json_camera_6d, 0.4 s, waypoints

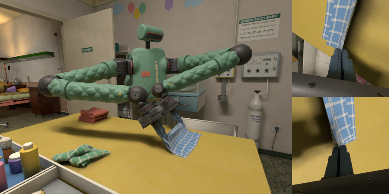R 77 166 621, 54 83 -16, 68 -54 -49, 2. L 188 134 810, 54 82 -17, -68 55 49, 2. Base. Camera 1143, -2 -99 -16
{"right": {"position": [0.077, 0.166, 0.621], "rotation": [0.493, -0.153, 0.856, 0.682, -0.543, -0.490], "gripper": 0.002}, "left": {"position": [0.188, 0.134, 0.810], "rotation": [-0.495, 0.151, -0.856, -0.680, 0.546, 0.489], "gripper": 0.002}, "base": [0.000, 0.000, 0.000]}

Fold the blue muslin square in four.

{"right": {"position": [0.056, 0.191, 0.636], "rotation": [0.494, -0.152, 0.856, 0.682, -0.543, -0.490], "gripper": 0.000}, "left": {"position": [0.167, 0.158, 0.827], "rotation": [-0.495, 0.151, -0.856, -0.680, 0.545, 0.490], "gripper": 0.000}, "base": [0.000, 0.000, 0.000]}
